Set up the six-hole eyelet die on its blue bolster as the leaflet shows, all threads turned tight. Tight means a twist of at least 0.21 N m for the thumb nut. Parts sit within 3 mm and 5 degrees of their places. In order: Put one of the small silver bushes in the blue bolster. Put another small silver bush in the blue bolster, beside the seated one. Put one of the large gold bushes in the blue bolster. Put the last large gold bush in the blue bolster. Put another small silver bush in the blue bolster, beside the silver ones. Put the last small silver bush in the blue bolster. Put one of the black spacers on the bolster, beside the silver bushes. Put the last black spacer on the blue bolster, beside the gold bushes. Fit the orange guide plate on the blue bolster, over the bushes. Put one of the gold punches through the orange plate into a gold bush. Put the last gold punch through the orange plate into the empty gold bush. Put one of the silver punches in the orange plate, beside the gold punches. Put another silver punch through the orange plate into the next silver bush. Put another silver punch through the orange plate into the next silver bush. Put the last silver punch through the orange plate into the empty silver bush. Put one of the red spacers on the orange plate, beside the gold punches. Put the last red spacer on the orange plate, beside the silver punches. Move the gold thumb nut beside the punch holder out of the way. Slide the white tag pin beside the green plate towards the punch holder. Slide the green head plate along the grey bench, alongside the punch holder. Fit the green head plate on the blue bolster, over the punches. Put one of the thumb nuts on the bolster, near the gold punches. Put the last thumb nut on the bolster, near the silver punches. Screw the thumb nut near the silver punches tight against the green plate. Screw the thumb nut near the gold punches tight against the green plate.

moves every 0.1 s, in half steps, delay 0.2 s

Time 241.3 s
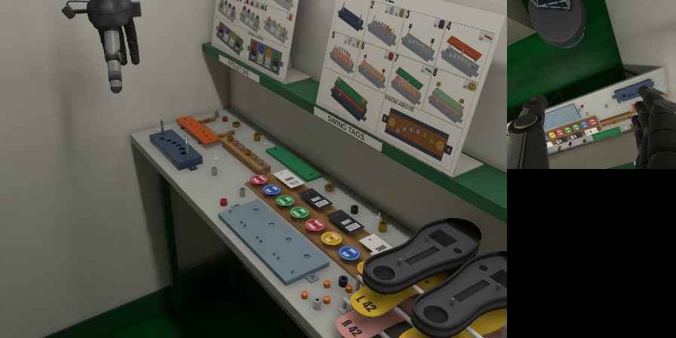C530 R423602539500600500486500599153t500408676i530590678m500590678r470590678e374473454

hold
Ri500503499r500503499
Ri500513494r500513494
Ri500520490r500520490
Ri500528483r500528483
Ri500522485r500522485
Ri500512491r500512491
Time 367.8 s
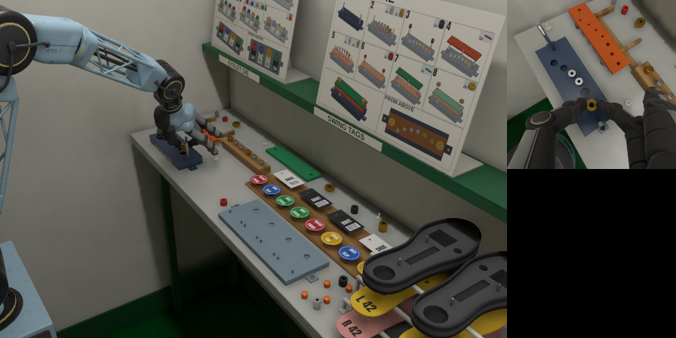C530 R448680593505588547600497495015t500480675i530601674m500519678r470595677e388565476

hold
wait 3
R498500500
R496500499
hold
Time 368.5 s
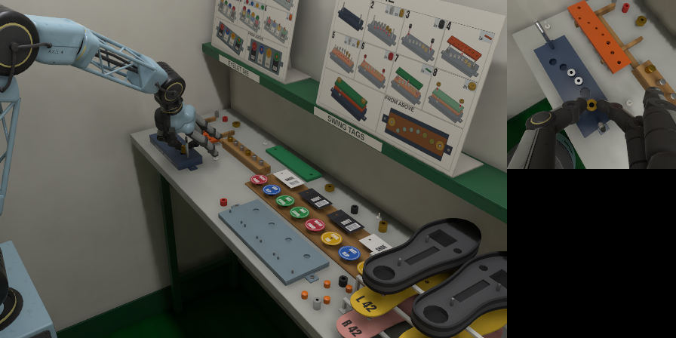C530 R448680594505588547600497495015t500480675i530601674m500519678r470595677e388565476

R498502500
R500504500
R500504500
R500502500
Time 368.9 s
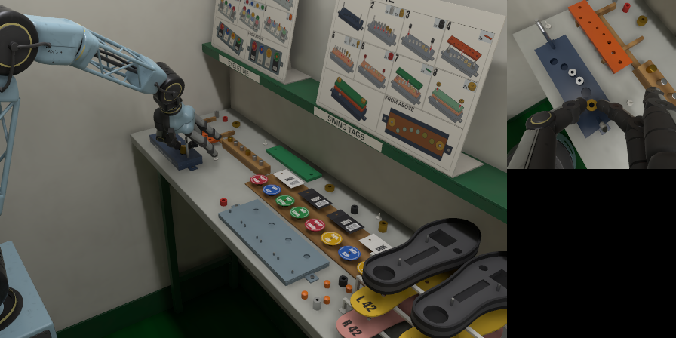C530 R448681593505588547600497495015t500480675i530601674m500519678r470595677e388565476

R500502500
R500502500
R500502500
hold
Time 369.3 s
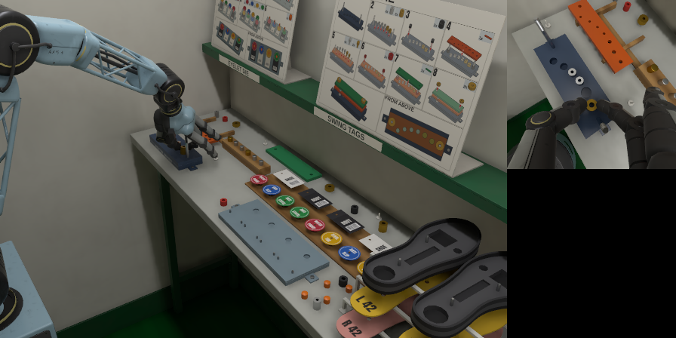C530 R448681594505588547600497495015t500480675i530601674m500519678r470595677e388565476

hold
Rt500505499m500491497
hold
hold
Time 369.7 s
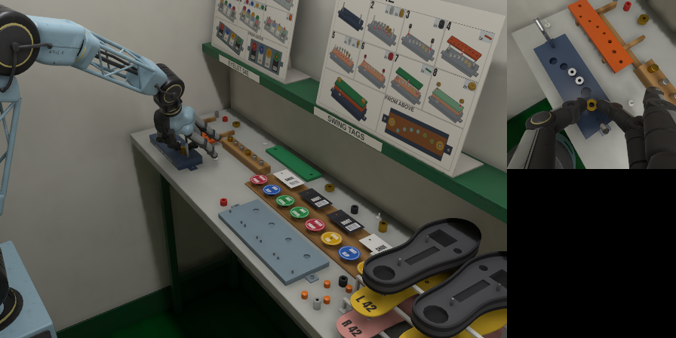C530 R448682594505588547600497495015t500480675i530601674m500519678r470595677e388565476

R500502500504500499500
R500502498510500500500
R501502496516500499500
R500502492520500500500
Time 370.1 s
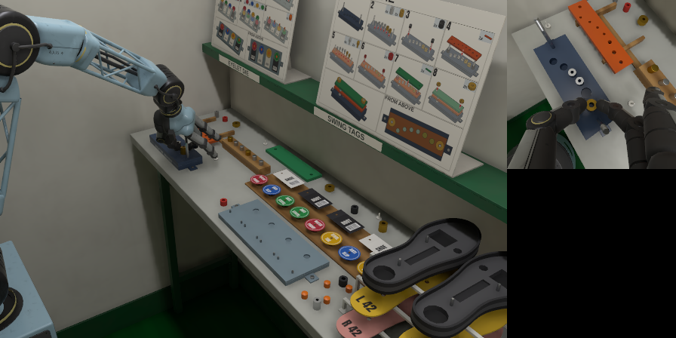C530 R448682594505587549600497495015t500480676i530601674m500518678r470595677e388565476

R500504492523500499500
R500504490522500501500
R501504494514500501500
hold
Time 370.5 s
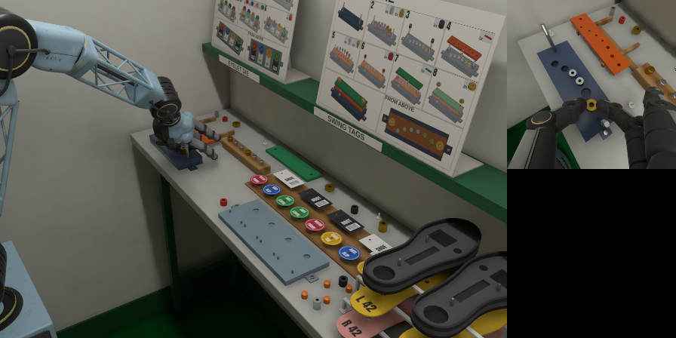C530 R448682593506579561600497495015t500480676i530601674m500518678r470595677e389565471

hold
hold
hold
Rt500503499i500504498m500496498
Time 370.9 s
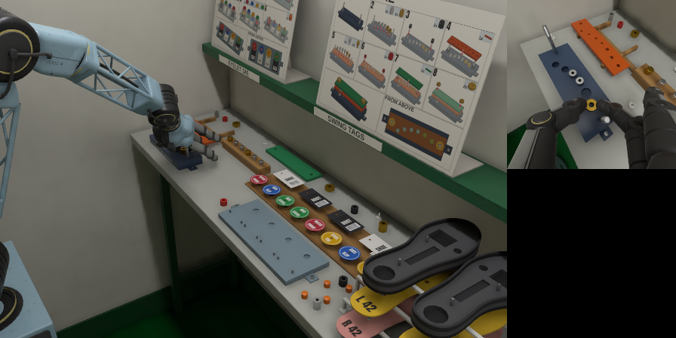C530 R448683592505577564600498495015t500480676i530601674m500518678r470595677e391565468

Rt500501500i500501500m500499500
Rt500499500m500501500
R500498500
Rt500498500m500501500
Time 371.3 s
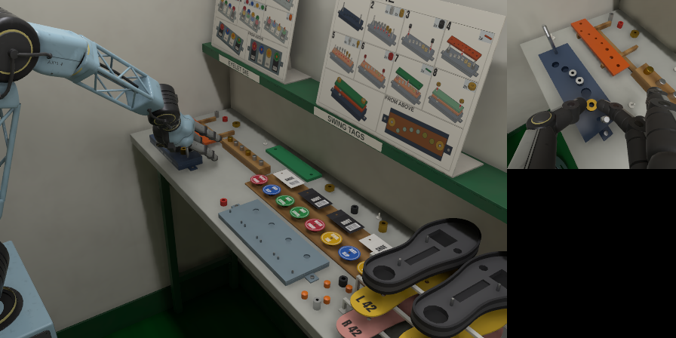C530 R448683592505577564600498495017t500480676i530603674m500519678r470595677e391565468

Rt500497500i500504498m500502500r500504498
Rt500494500i500509494m500505500r500516492
Ri500514491r500520488
Ri500517487r500520486
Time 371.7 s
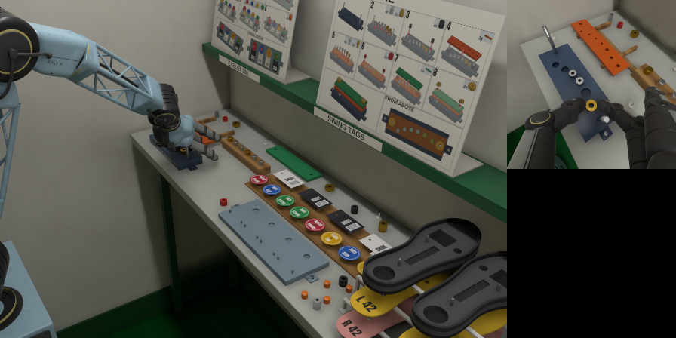C530 R448682592505577564600498495020t500477676i530602674m500521678r470597676e391565468

Ri500515489r500514489
Ri500510492r500511492
R500498500i500507494r500506495
Rr500503497
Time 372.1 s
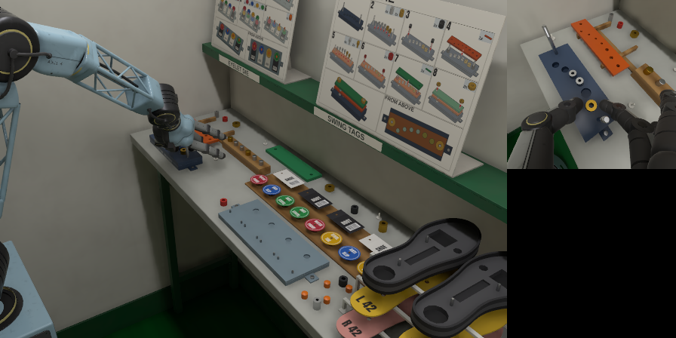C530 R448682592505577564600498495028t500473676i530620661m500524678r470620661e391565468

hold
hold
R500480498r500501499
R502458498502502498500
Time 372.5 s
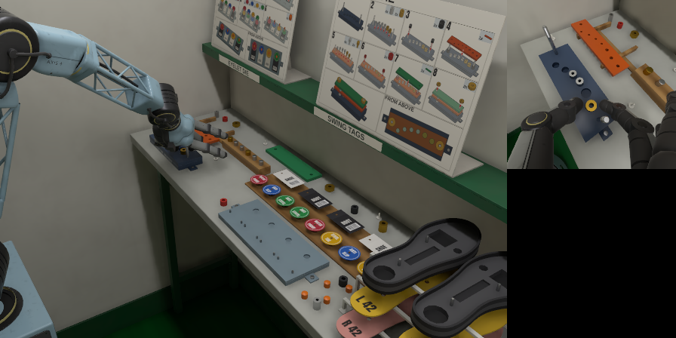C530 R448682592505577564600498495028t500473676i530624657m500524678r470624657e391565468

R508430500506504499500
R520416500508506500500
R546408487510508500500
R569416472513510499500
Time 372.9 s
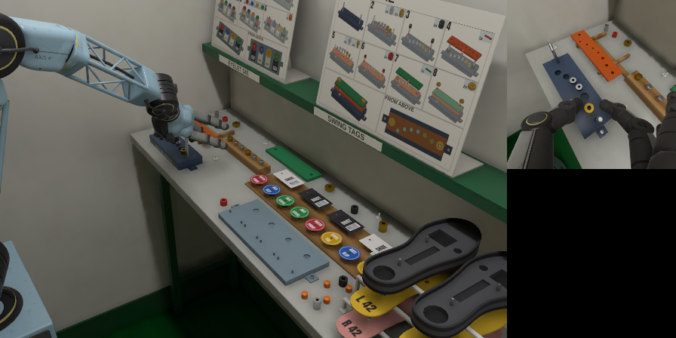C530 R449672592507575566600497493028t500473676i530624657m500524678r470624657e386563467

R594452452510512500500
R607488437508514500500e515502495
R613516430506516499500e529506498
R611524429504516499500e532508503
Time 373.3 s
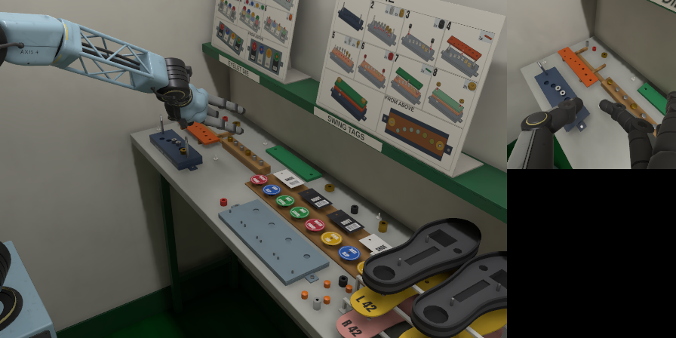C530 R464659585513570570599497485028t500473676i530624657m500524678r470624657e381561463

R611528427502518498500e541512500
R611528427502518500500e543512499
R609528427500520500500e545514499
R611528429498520500500e544514505
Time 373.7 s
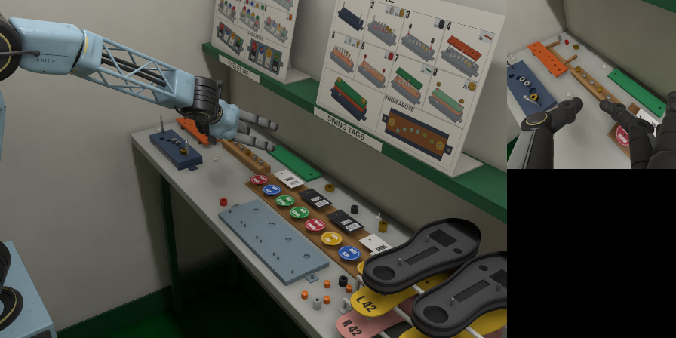C530 R487663571521568570596498474028t500473676i530624657m500524678r470624657e387563463

R608526431496520499500e545516507
R610524431496520499500
R611528429496520501500
R611528429496520501500
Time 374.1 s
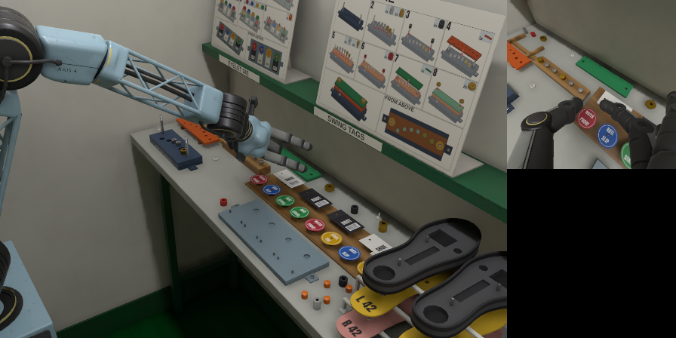C530 R509668556529569566592498461028t500473676i530624657m500524678r470624657e397566463

R609526429496522499500
R609524429498522498500
R608526431501520496500e554530503
R611528429501520496500e556532506
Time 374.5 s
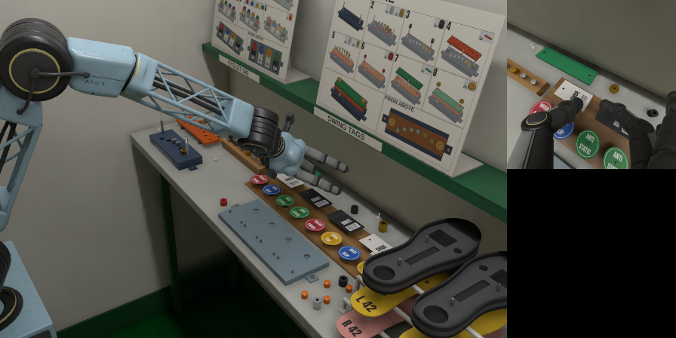C530 R532674541537571560586498449028t500473676i530624657m500524678r470624657e409571464

R608526431501520496500e558536506
R609524429501518494500e559538500
R606522424499516496500e558540504
R600520423496514499500e558542506
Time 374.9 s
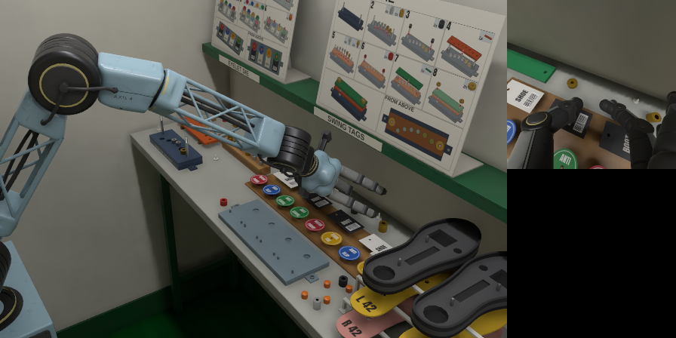C530 R555679527546570554578497438028t500473676i530624657m500524678r470624657e421578464

R585512426495510505500e553542509
R571508433492506509500
R549502449492504509500
R532502466492502507500
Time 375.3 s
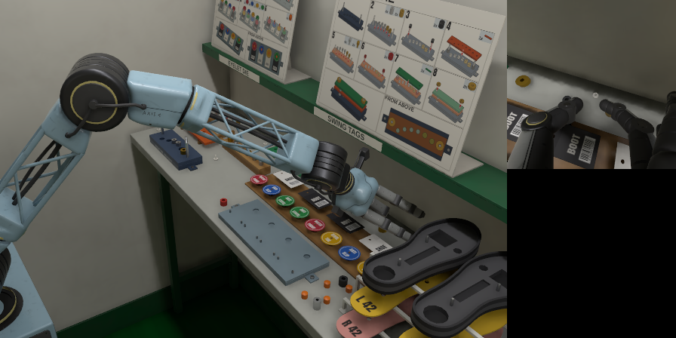C530 R574683511549572549573497432028t500473676i530624657m500524678r470624657e433587465

R514500482
R505498495498500502500
hold
hold
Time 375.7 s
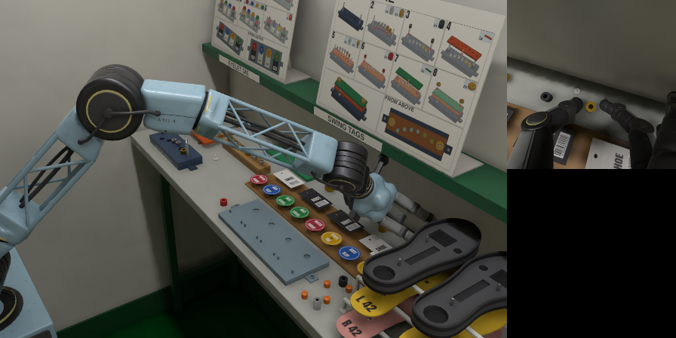C530 R580684505546576546573497432028t500473676i530624657m500524678r470624657e439592467

hold
hold
R498504502
R498506500
R498512500
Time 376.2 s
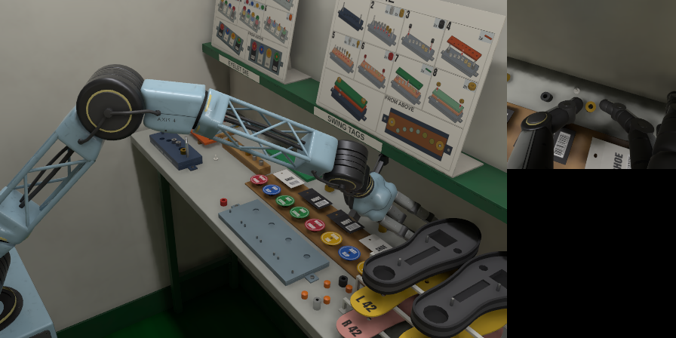C530 R580683505546577545573497432028t500473676i530624657m500524678r470624657e439592467

R500516500
R500518500
R500514500
R500510500
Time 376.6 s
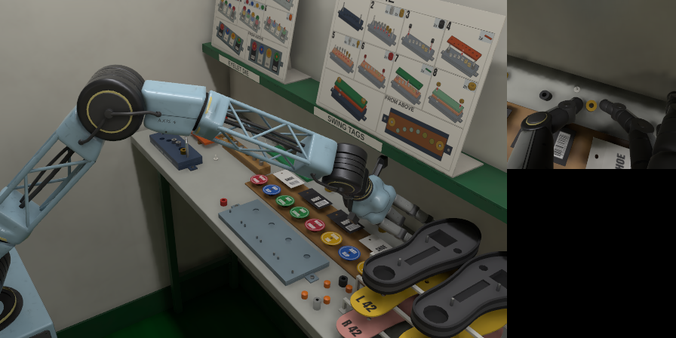C530 R579686505545577545573497432028t500473676i530624657m500524678r470624657e440593467

R500506502
hold
hold
R500500500
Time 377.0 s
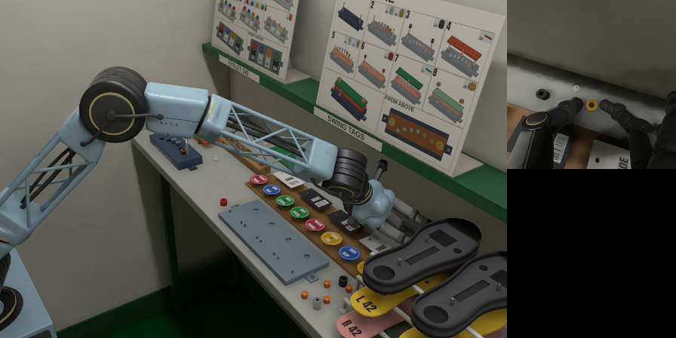C530 R580688505546577545573497432028t500473676i530624657m500524678r470624657e440593467

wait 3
Rt500503500m500498500
Rt500506500m500495500
hold
Rt500506500m500495500
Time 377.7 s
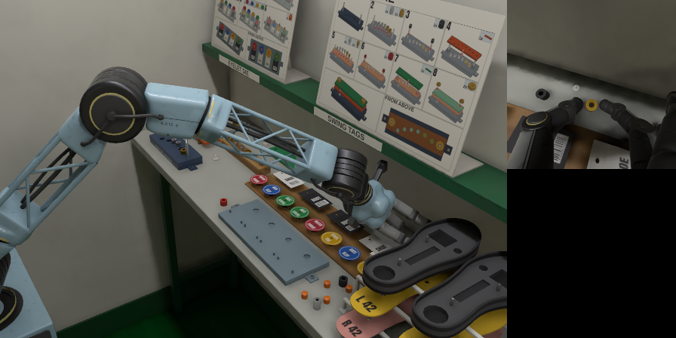C530 R580688505546577545573497432027t500474676i530624657m500524678r470624657e440594467

Rt500506500m500495500
Rt500506500m500495500
Rt500503499i500499501m500496499r500499501
Rt500505497i500494505m500492496r500497503
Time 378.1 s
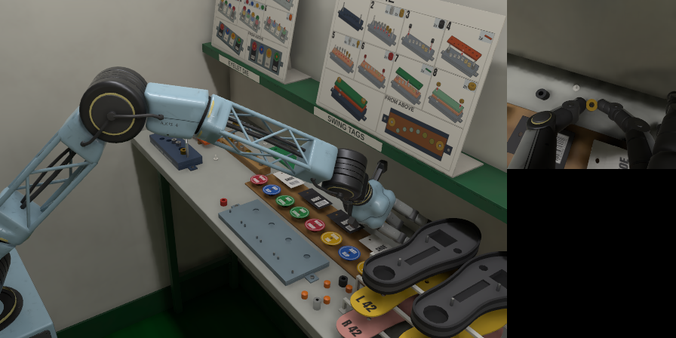C530 R580688505546577545573497432017t500480677i530624657m500519679r470624657e440594467

Rt500505497i500493506m500490496r500493506
Rt500507497i500492506m500489496r500492506
Ri500492506r500492506
Ri500492506r500492506
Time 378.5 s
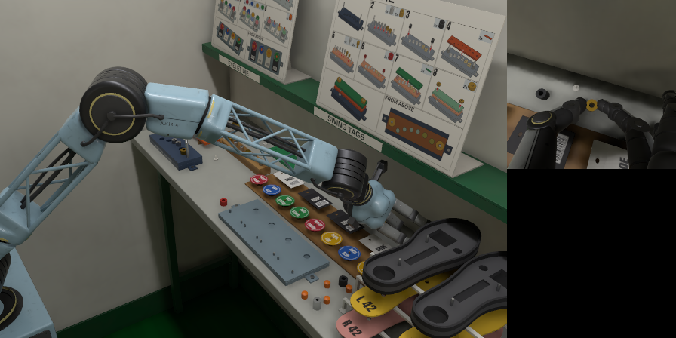C530 R580688505546577545573497432015t500480676i530619662m500519678r470620660e440594467

Ri500492505r500492505
Ri500492505r500492505
Ri500492505r500492505
Ri500492505r500493504
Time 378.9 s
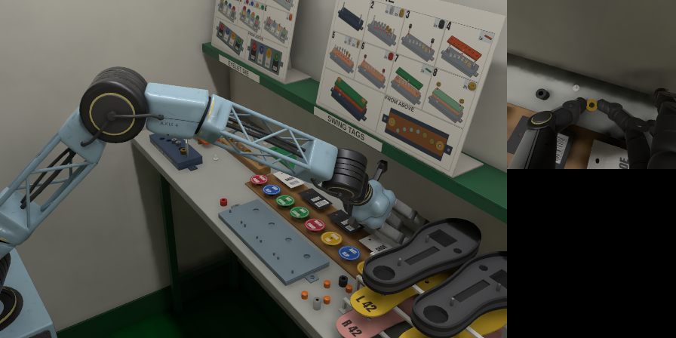C530 R580688505546577545573497432015t500480676i530609669m500518678r470610667e440594467

R500496500i500492505r500492504
R498494502i500493503r500492504
R498492502
R498492502502500500500
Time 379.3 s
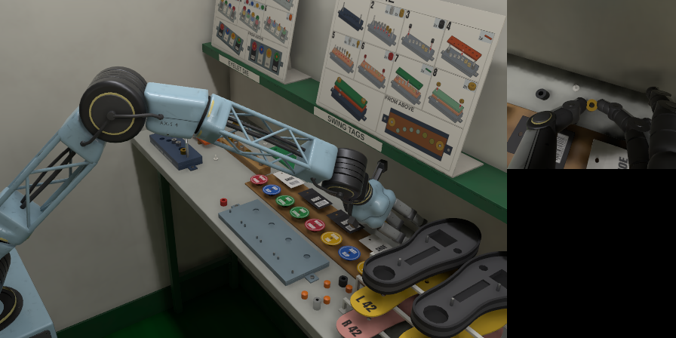C530 R580688505546577545573497432015t500480676i530600674m500518678r470603671e440593467

R498492502i500498501r500496503
R496490501
R491488504
R486486507502498498500
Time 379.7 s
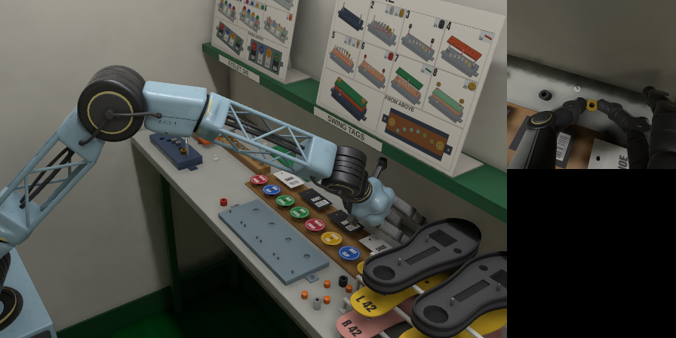C530 R579686505546576546573497432015t500480676i530596676m500518678r470598675e440593467

R472482515505496495500
R456474524508494493500
R433464537510492492500e447454489
R416460548510488492500e437450489
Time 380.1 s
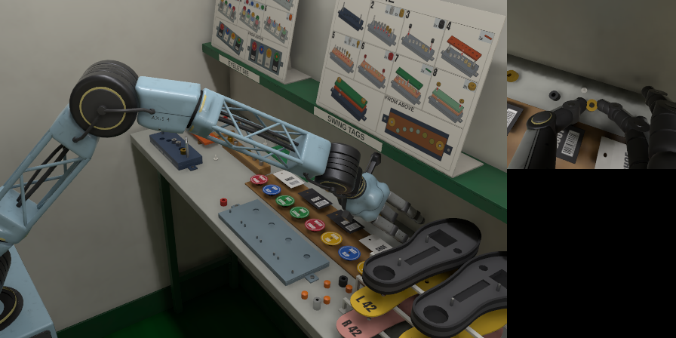C530 R575683507546574548574497433015t500480676i530595676m500518678r470596676e437590466

R404464560509482494500e433452496
R400470567509480496500e437458497
R399480575507478497500
R396484576504476499500
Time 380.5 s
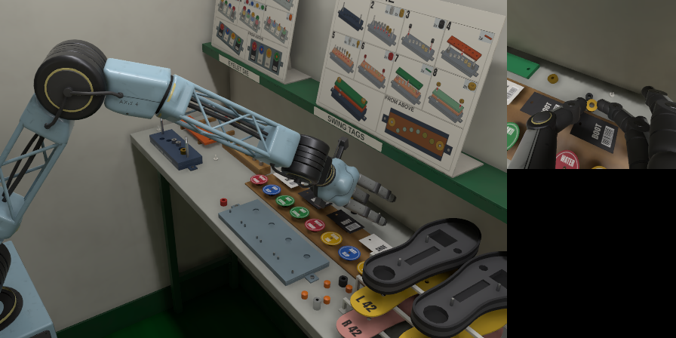C530 R558676518546568557580497440015t500480676i530595676m500518678r470596676e424580463

R398488577502474500500
R400488579497474504500
R400488579495472505500
R399488581493472505500
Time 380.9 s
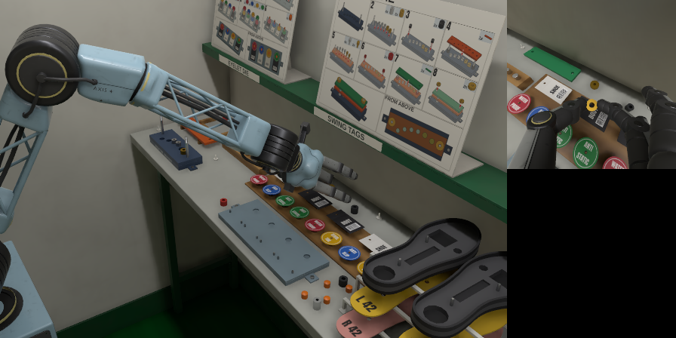C530 R537673534537566566588497453015t500480676i530595676m500518678r470596676e413573463

R400490579491472504500
R399488581489470504500
R399486581489470504500
R400488579487472503500
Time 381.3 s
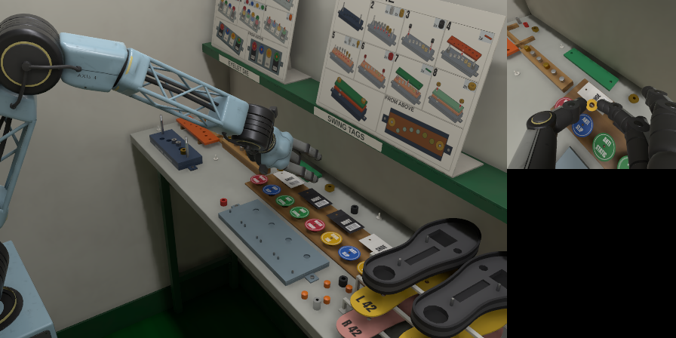C530 R516670550523570567596497471015t500480676i530595676m500518678r470596676e405570466

R399488581487472503500
R399486581485472503500
R399486581485472501500
R397488583485474501500
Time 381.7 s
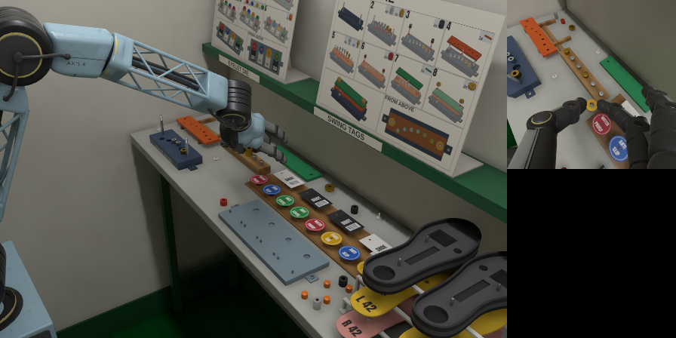C530 R495668567508576564600497491015t500480676i530595676m500518678r470596676e398568471

R399488583486476499500
R399488583486476499500
R397488583488476500500
R398492579490478500500
